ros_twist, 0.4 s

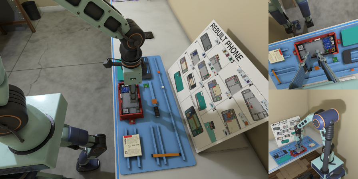R 388 127 57, -1 0 -100, 0 100 0, 23. Camera 369 -263 578, 4 63 -78, 99 -11 -3

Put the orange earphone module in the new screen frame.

twist: {linear: {x: 0.137, y: 0.163, z: 0.007}, angular: {x: 0.00, y: 0.00, z: 0.00}}
gripper: {position: 0.023}
